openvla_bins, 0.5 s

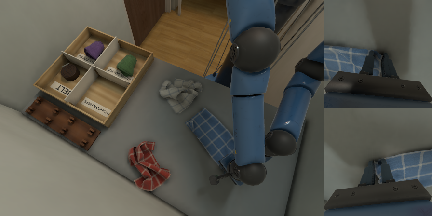R 259 246 663, 6 32 95, -54 -78 30, 20. L 345 185 684, -1 37 93, 54 79 -30, 23. Base. Camera 731, -4 -37 -93

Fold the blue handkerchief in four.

129 129 125 127 128 127 60 128 129 125 126 129 128 61 128 128 128
